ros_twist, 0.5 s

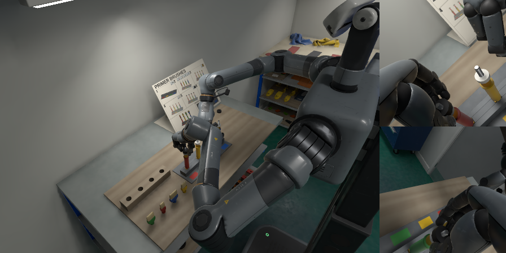R 499 -13 156, 1 -1 -100, -40 92 -1, 24, tips 17 26 123, 25 68 125, 6 66 125, -13 40 67. L 513 143 154, -1 -1 -100, -96 26 1, 24, tips 17 -26 123, 25 -67 125, 6 -67 125, -13 -40 67. Camera 37 711 875, 48 -61 -63, -81 -58 -6

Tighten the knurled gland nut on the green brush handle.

right_twist: {linear: {x: -0.001, y: 0.000, z: 0.000}, angular: {x: 0.00, y: 0.01, z: 0.68}}
right_gripper: {position: 0.005}
right_thumb: {thumb_x: 0.002, thumb_y: 0.014, thumb_z: -0.006}
right_index: {index_x: 0.001, index_y: 0.001, index_z: -0.002}
right_middle: {middle_x: 0.000, middle_y: -0.001, middle_z: -0.004}
right_ring: {ring_x: 0.000, ring_y: 0.000, ring_z: -0.009}
left_twist: {linear: {x: 0.001, y: 0.001, z: 0.001}, angular: {x: -0.01, y: -0.01, z: 0.65}}
left_gripper: {position: 0.005}
left_thumb: {thumb_x: 0.002, thumb_y: -0.018, thumb_z: -0.006}
left_index: {index_x: -0.001, index_y: 0.007, index_z: -0.004}
left_middle: {middle_x: 0.000, middle_y: 0.009, middle_z: -0.006}
left_ring: {ring_x: 0.000, ring_y: 0.001, ring_z: -0.005}
